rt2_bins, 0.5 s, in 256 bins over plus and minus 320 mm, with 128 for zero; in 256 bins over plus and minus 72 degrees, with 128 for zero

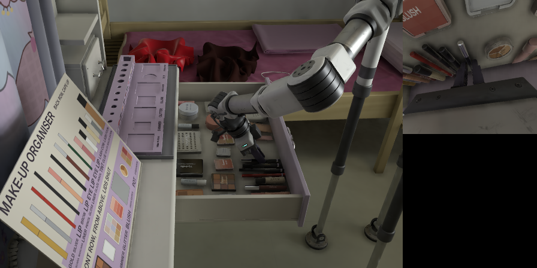R 497 -27 16, -56 12 -82, -20 -98 0, 12. Base. Camera 884 899 804, -17 -80 -58, -98 20 2

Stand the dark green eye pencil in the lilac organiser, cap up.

0 128 128 128 129 128 128 242 128 128 128
